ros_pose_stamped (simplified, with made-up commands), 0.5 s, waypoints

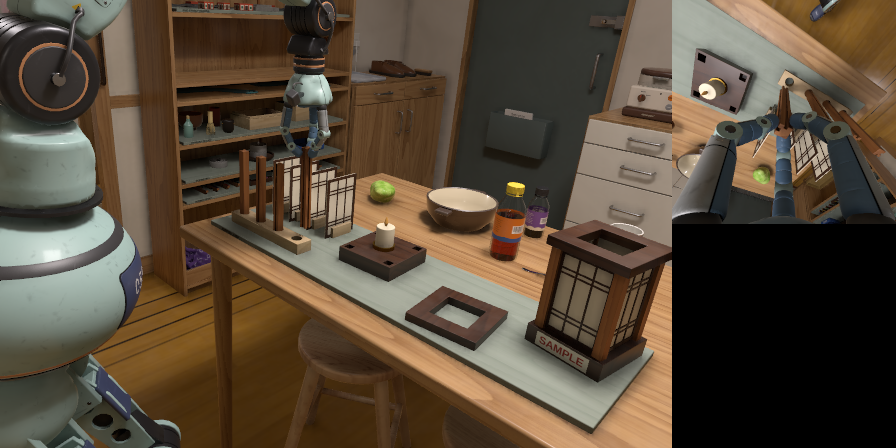R 387 265 231, 1 0 -100, -50 87 -1, 15, tips 0 -15 147, 14 8 147, -13 7 147. Base. Camera 156 -765 510, 26 89 -38, 96 -26 6
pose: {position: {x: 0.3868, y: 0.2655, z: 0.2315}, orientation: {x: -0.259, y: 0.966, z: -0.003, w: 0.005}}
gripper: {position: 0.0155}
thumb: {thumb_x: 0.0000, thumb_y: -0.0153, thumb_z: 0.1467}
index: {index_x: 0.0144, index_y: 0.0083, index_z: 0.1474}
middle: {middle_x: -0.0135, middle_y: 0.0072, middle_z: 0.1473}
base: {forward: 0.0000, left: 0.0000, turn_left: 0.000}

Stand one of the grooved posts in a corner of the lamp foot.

pose: {position: {x: 0.5094, y: 0.2691, z: 0.2373}, orientation: {x: -0.280, y: 0.960, z: -0.005, w: 0.002}}
gripper: {position: 0.0009}
thumb: {thumb_x: 0.0000, thumb_y: -0.0120, thumb_z: 0.1456}
index: {index_x: 0.0070, index_y: 0.0077, index_z: 0.1446}
middle: {middle_x: -0.0072, middle_y: 0.0059, middle_z: 0.1444}
base: {forward: -0.0001, left: 0.0000, turn_left: 0.000}
